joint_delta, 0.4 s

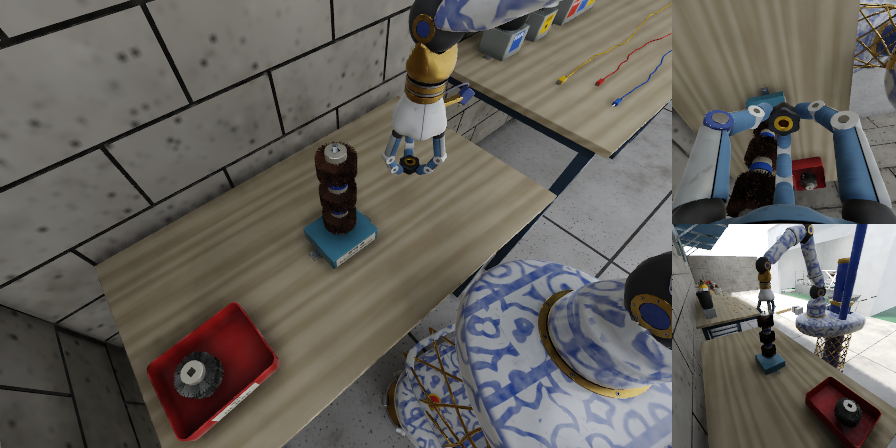R joints 8 15 26 112 -8 55 -129, 447 100 235, 0 0 -100, -88 48 0, 29, tips 0 -23 146, 20 11 146, -19 11 146. Torso joints 504. Base. Camera 114 390 669, 52 -20 -83, -42 -90 -5

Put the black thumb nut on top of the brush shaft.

R485506568337495666280485t500512495i485491493m515491493 B500500500
